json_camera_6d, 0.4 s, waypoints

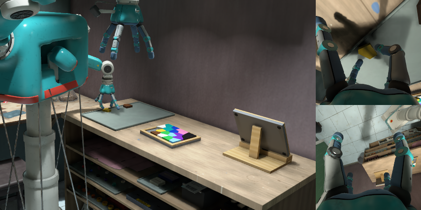R -86 -144 1084, -5 96 28, 36 -25 90, 126, tips 0 -73 123, 72 0 123, 0 72 123, -72 0 123. L -279 5 2204, -4 96 29, 68 -18 71, 43, tips 0 28 123, 95 0 110, 0 -28 123, -92 0 112. Base. Camera 676, 5 -96 -28
{"right": {"position": [-0.086, -0.144, 1.084], "rotation": [-0.931, -0.146, 0.334, 0.362, -0.247, 0.899], "gripper": 0.126, "thumb": [0.000, -0.073, 0.123], "index": [0.072, 0.000, 0.123], "middle": [0.000, 0.072, 0.123], "ring": [-0.072, 0.000, 0.123]}, "left": {"position": [-0.279, 0.005, 2.204], "rotation": [-0.736, -0.225, 0.638, 0.675, -0.184, 0.715], "gripper": 0.043, "thumb": [0.000, 0.028, 0.123], "index": [0.095, 0.000, 0.110], "middle": [0.000, -0.028, 0.123], "ring": [-0.092, 0.000, 0.112]}, "base": [0.000, 0.000, 0.000]}

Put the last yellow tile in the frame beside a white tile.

{"right": {"position": [-0.085, -0.144, 1.084], "rotation": [-0.931, -0.146, 0.334, 0.361, -0.247, 0.899], "gripper": 0.126, "thumb": [0.000, -0.073, 0.123], "index": [0.072, 0.000, 0.123], "middle": [0.000, 0.072, 0.123], "ring": [-0.072, 0.000, 0.123]}, "left": {"position": [-0.279, 0.021, 2.207], "rotation": [-0.736, -0.227, 0.638, 0.676, -0.184, 0.714], "gripper": 0.030, "thumb": [0.000, 0.022, 0.123], "index": [0.097, 0.000, 0.108], "middle": [0.000, -0.021, 0.123], "ring": [-0.096, 0.000, 0.108]}, "base": [0.000, 0.000, 0.000]}
